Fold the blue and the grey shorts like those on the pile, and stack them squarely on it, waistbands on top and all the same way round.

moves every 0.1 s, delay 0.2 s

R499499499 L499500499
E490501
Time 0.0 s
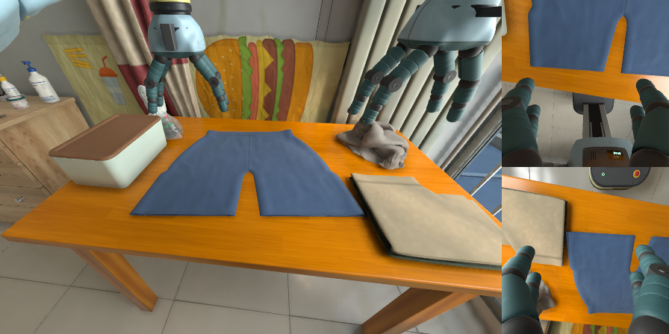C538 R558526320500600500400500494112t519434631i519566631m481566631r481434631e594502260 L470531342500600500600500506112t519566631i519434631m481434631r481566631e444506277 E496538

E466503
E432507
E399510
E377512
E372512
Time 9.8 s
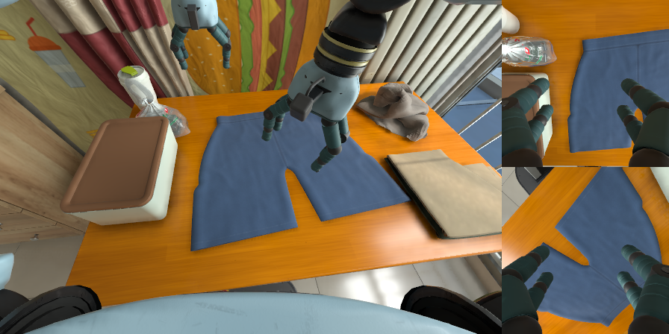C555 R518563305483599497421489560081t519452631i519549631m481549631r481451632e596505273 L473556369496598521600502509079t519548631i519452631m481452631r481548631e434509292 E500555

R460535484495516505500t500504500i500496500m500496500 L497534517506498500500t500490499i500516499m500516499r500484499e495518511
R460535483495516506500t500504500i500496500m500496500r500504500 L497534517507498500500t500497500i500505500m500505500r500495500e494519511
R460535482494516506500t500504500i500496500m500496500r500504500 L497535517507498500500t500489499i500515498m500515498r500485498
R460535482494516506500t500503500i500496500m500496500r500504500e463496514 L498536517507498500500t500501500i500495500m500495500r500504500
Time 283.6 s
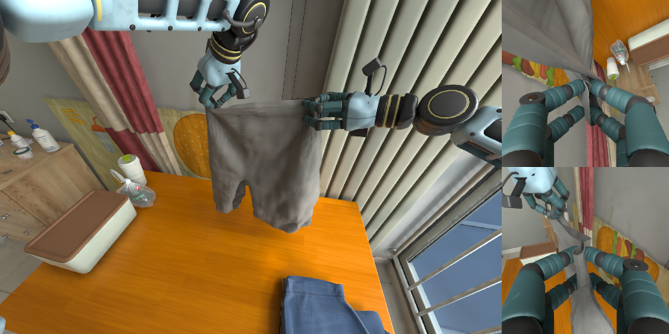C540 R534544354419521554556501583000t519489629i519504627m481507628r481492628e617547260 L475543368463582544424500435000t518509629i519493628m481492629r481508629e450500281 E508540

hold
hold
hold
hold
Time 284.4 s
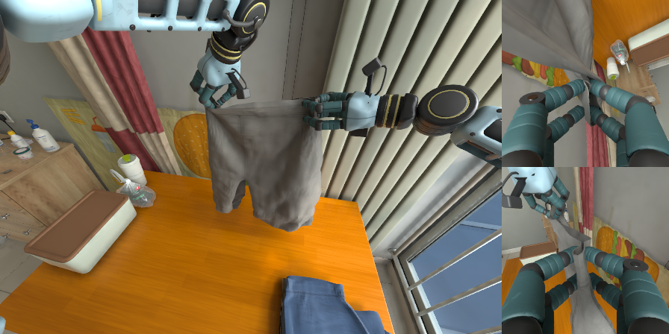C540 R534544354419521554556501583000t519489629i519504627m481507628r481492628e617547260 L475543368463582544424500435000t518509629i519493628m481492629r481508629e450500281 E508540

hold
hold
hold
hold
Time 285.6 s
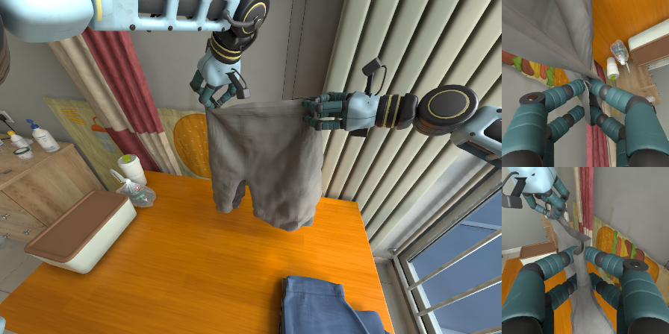C540 R534544354419521554556501583000t519489629i519504627m481507628r481492628e617547260 L475543368463582544424500435000t518509629i519493628m481492629r481508629e450500281 E508540

hold
hold
hold
hold
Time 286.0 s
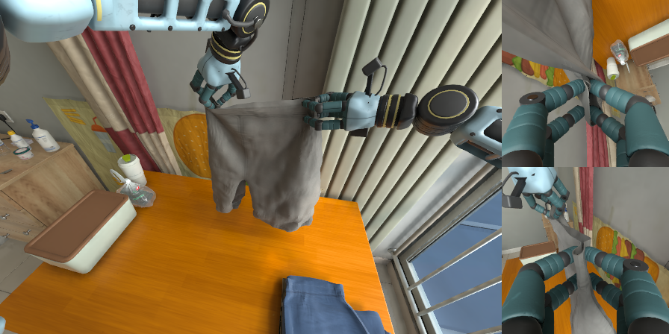C540 R534544354419521554556501583000t519489629i519504627m481507628r481492628e617547260 L475543368463582544424500435000t518509629i519493628m481492629r481508629e450500281 E508540

hold
hold
hold
hold
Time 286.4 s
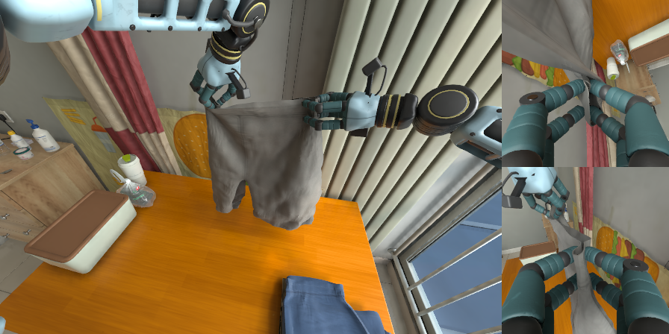C540 R534544354419521554556501583000t519489629i519504627m481507628r481492628e617547260 L475543368463582544424500435000t518509629i519493628m481492629r481508629e450500281 E508540

hold
hold
hold
hold
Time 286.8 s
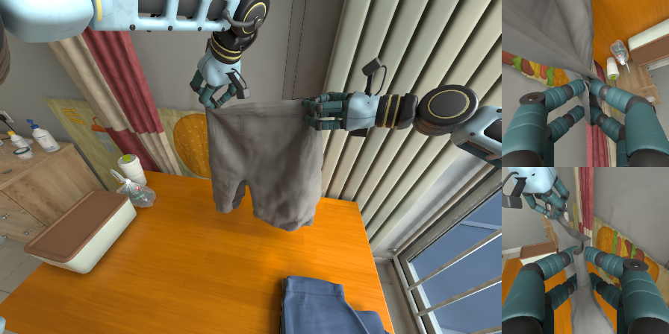C540 R534544354419521554556501583000t519489629i519504627m481507628r481492628e617547260 L475543368463582544424500435000t518509629i519493628m481492629r481508629e450500281 E508540

hold
hold
hold
hold
hold
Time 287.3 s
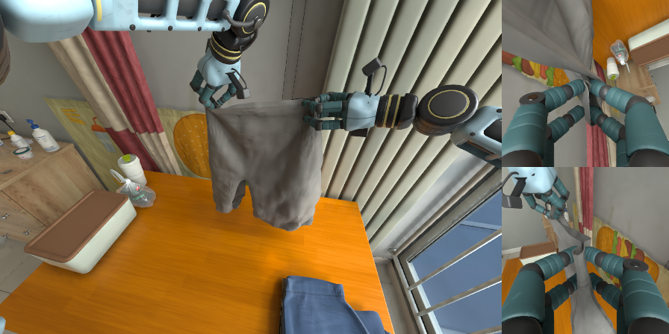C540 R534544354419521554556501583000t519489629i519504627m481507628r481492628e617547260 L475543368463582544424500435000t518509629i519493628m481492629r481508629e450500281 E508540

hold
hold
hold
hold
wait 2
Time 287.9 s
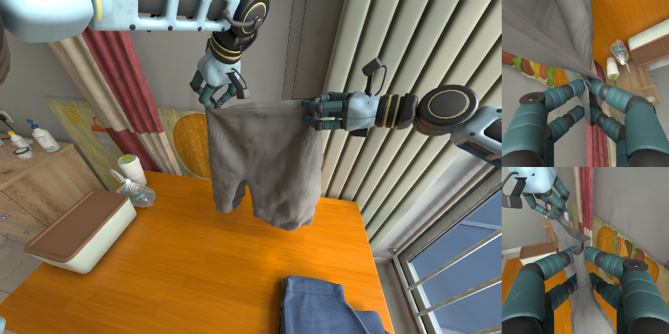C540 R534544354419521554556501583000t519489629i519504627m481507628r481492628e617547260 L475543368463582544424500435000t518509629i519493628m481492629r481508629e450500281 E508540

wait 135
R497500500 L493501500502505494500
R491502501 L492502500504509488500
R486503501 L490503500505512482500
R484504501 L490503499505514480500
R486503500 L492502499504512478500
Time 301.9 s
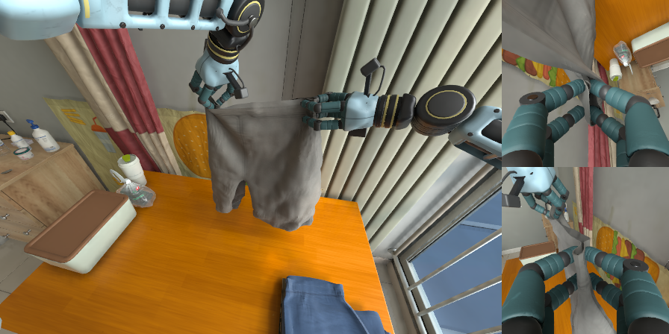C540 R533545355419521554556501583000t519489629i519504627m481507628r481492628e617547261 L475543368468583546422504438000t518509629i519493628m481492629r481508629e446499280 E508540

R491503500 L495501499503510477500
R495503500 L497501499502506476500i500526484
R497503500 L497501499501503475500
R497502500 L496502499500501474500
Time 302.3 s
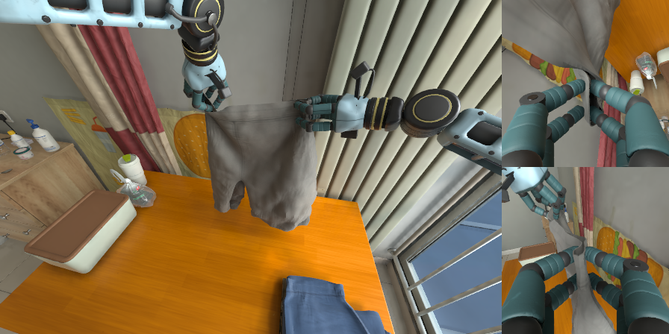C540 R529546356419521555556501583000t519490629i519504627m481507628r481492628e616547262 L474544369493585553418525448000t518509629i519493628m481492629r481508629e432497277 E508540

R497502500 L496502499499500474500
L495502499499500474500
R498502500 L496502499499500474500
L496502499498499474500
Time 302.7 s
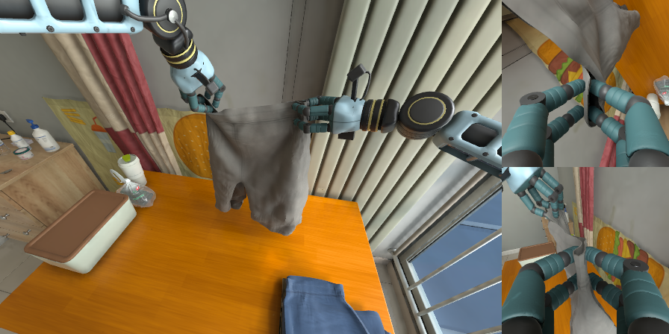C540 R528547356419521555556501583000t519490629i519504627m481507628r481492628e616547263 L473545369517583553427546450000t518509629i519493628m481492629r481508629e419501277 E508540

R499502500 L497502500497498474500e472518501
L497502500496496475500
R498501499 L497502500496495475500
R498501499 L497502499495495475500t501482490
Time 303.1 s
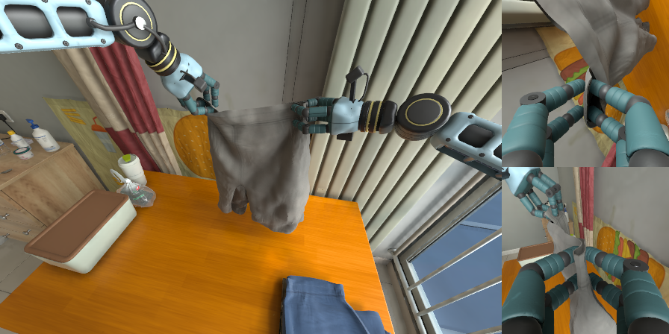C540 R528548357419521555556501583000t519490629i519504627m481507628r481492628e616548263 L473546369538577552442564449000t518509629i519493628m481492629r481508629e408507277 E508540

R498501499 L497502499495495475500
R499501499 L497502499494495475500
R499501499 L497502499494495475500m500528482
R499501499 L498502499494494475500
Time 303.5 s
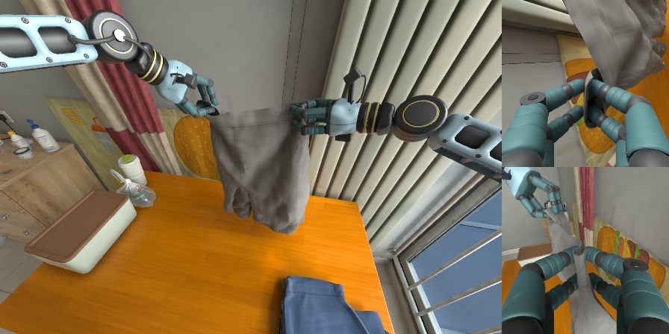C540 R528549357419521555556501583000t519490629i519504627m481507628r481492628e615548264 L472547370555567550464573443000t518509629i519493628m481492629r481508629e401512276 E508540

R499501499 L498502499495494475500
R499501499 L498502499495494476500
R499501499 L498502499494493476500
R499501500 L498503498493492477500
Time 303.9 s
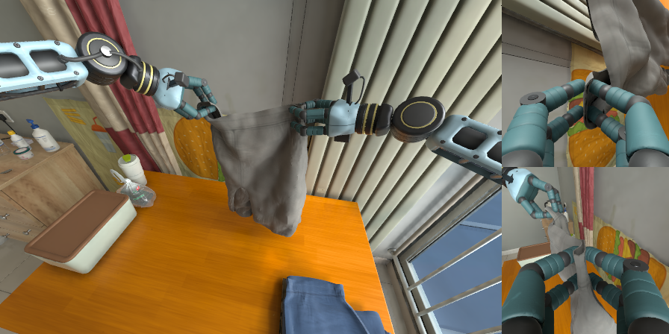C540 R527549357419521555556501583000t519490629i519504627m481507628r481492628e615548264 L472548370568553550488576436000t518509629i519493628m481492629r481507629e395519276 E508540

R499502500 L498503498492491477500
R499502500 L499503498491490478500
L499503499491490478500
R499501499 L499503499491490478500
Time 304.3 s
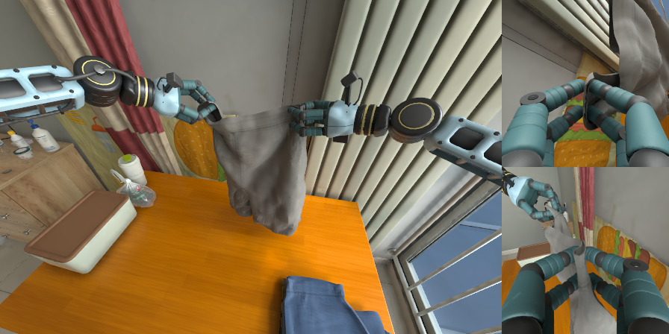C540 R527550357419521555556501583000t519490629i519504627m481507628r481492628e615548264 L472548370575539553512572431000t518509629i519493628m481491629r481507629e390525275 E508540

R499502500 L499503499491490478500
R498502500 L499502498491490478500
R498502500 L499502498490489479500
R498502500 L499502498489487480500
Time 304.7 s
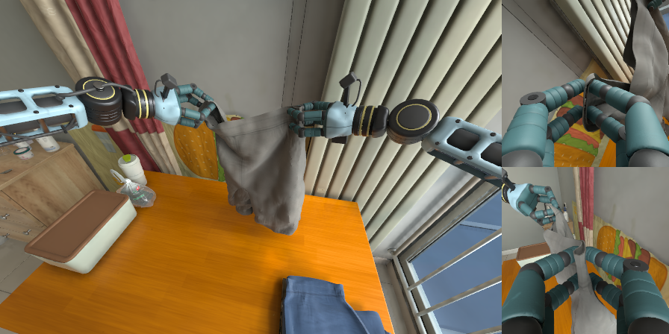C540 R527551358419521555556501583000t519490629i519504627m481507628r481492628e615549265 L471549370577526558535559427000t518509629i519493628m481491629r481507629e387529274 E508540

R498502500 L499503499488486482500
R499502500 L499503499487486483500
R499502500 L499503499487486484500
R500503500 L499503499486486484500
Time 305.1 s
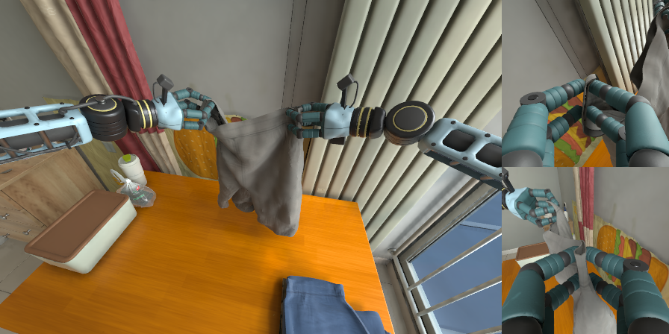C540 R526552358419521555556501583000t519490629i519504627m481507628r481492628e614549266 L471550371574517566556540427000t518509629i519493628m481491629r481507629e385533273 E508540

R500503500 L499503499485487484500
R502503500 L498503499483488485500
R503503500 L499503498483489486500
L499501498487492490500
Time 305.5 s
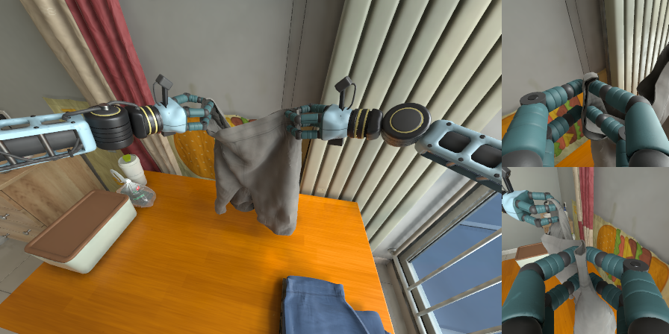C540 R525553359419521555556501583000t519490629i519504627m481507628r481492628e614550266 L470551371566515574571519432000t518509629i519493628m481491629r481507629e385533272 E508540

hold
hold
hold
hold
